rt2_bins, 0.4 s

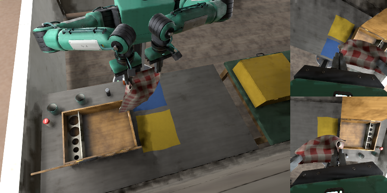R 584 -234 497, 13 2 -99, 18 -98 0, 4. L 558 -90 492, 13 2 -99, 18 -98 0, 2. Base. Camera 958 -314 1092, -42 19 -89, 31 95 6

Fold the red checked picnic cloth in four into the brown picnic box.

0 128 122 127 129 128 128 246 128 122 128 129 128 128 248 125 74 95
